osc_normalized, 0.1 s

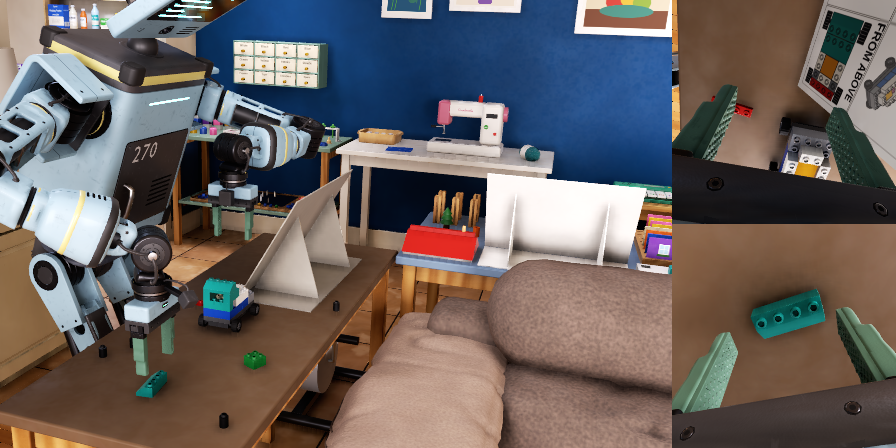R 358 -425 63, 1 0 -100, 3 -100 0, 78. L 276 52 159, 0 0 -100, 100 1 0, 70. Base. Camera 1010 -1412 655, -29 92 -28, 95 32 4

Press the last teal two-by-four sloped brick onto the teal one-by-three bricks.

[-0.010, -0.012, -0.019, -0.007, 0.000, 0.043, -0.42, 0.000, 0.000, 0.000, 0.000, 0.000, 0.000, -0.28, 0.000, 0.000, 0.000]
